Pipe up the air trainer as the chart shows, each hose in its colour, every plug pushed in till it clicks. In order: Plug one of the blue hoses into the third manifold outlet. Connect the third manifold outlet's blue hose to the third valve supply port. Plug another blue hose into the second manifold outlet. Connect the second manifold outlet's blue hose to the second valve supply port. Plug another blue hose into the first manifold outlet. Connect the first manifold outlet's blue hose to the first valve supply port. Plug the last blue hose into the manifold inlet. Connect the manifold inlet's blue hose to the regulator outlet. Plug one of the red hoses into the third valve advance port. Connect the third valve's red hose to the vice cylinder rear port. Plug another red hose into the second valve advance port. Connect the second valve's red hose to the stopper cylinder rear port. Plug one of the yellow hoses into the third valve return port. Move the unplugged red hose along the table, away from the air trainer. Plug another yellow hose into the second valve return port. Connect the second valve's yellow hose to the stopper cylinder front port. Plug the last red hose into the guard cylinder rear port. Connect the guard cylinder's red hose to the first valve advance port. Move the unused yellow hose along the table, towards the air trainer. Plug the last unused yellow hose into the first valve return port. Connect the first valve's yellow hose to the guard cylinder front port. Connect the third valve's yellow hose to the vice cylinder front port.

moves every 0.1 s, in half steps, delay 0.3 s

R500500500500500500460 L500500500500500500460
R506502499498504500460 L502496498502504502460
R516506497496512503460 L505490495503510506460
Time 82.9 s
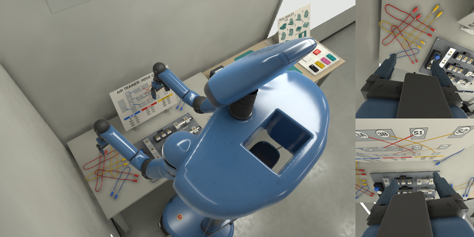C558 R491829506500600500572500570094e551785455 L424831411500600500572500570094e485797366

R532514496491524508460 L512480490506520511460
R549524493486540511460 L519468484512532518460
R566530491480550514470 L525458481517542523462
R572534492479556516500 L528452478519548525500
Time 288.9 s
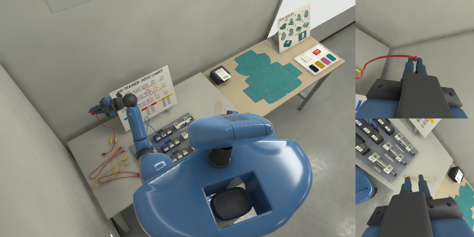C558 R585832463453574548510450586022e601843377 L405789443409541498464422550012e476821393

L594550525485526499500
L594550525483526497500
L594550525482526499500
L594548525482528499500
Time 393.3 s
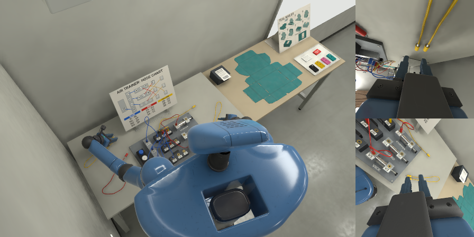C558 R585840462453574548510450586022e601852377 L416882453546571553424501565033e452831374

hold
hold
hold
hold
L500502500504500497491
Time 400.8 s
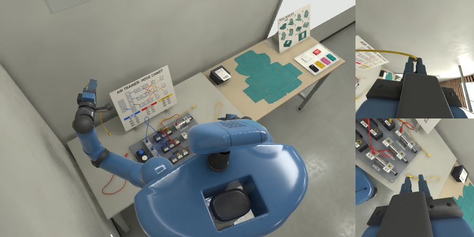C558 R585840463453574548510450586022e601852377 L423720438498508600519402508011e423795379

hold
hold
hold
hold
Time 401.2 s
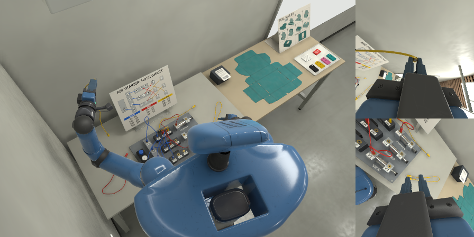C558 R585840463453574548510450586022e601852377 L423720438498508600519402508011e423795379

hold
hold
hold
hold
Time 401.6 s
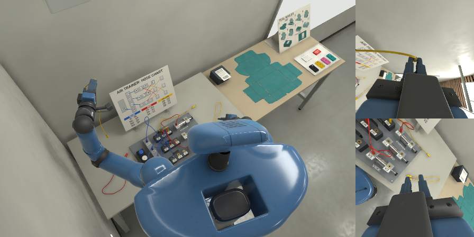C558 R585840463453574548510450586022e601852377 L423720438498508600519402508011e423795379

hold
hold
hold
hold
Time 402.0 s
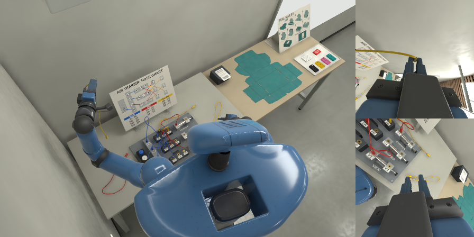C558 R585840463453574548510450586022e601852377 L423720438498508600519402508011e423795379

hold
hold
hold
hold
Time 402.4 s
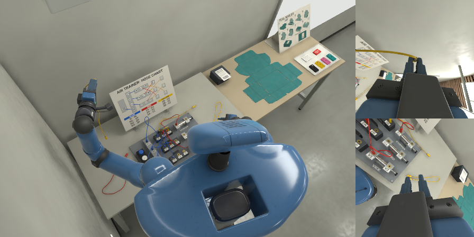C558 R585840463453574548510450586022e601852377 L423720438498508600519402508011e423795379

hold
hold
hold
hold
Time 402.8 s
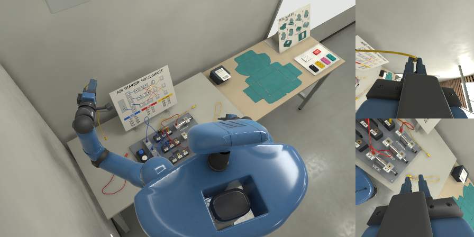C558 R585840463453574548510450586022e601852377 L423720438498508600519402508011e423795379

hold
hold
hold
hold
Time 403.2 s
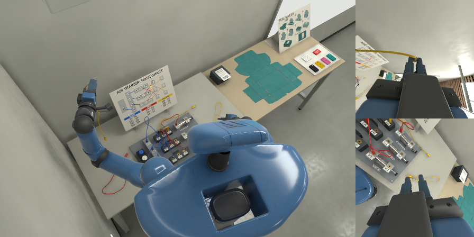C558 R585840463453574548510450586022e601852377 L423720438498508600519402508011e423795379

hold
hold
hold
hold
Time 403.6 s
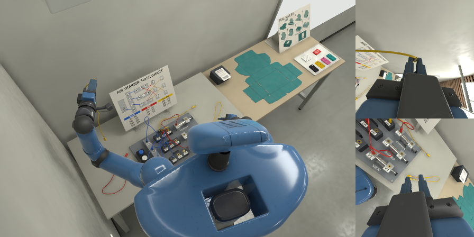C558 R585840463453574548510450586022e601852377 L423720438498508600519402508011e423795379

hold
hold
hold
hold
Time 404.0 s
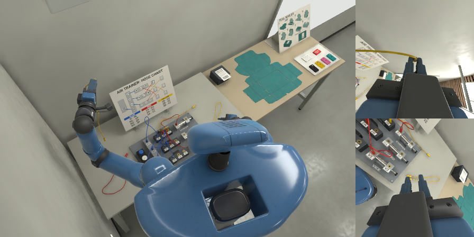C558 R585840463453574548510450586022e601852377 L423720438498508600519402508011e423795379

hold
hold
hold
hold
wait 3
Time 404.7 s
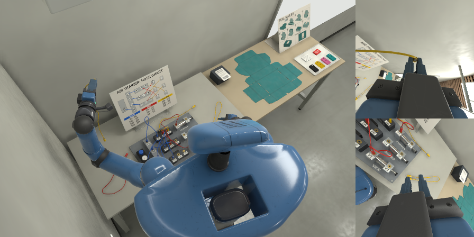C558 R585840463453574548510450586022e601852377 L423720438498508600519402508011e423795379

L504498499
L510496500
L522494500
L533494500
L543492502
L551488502
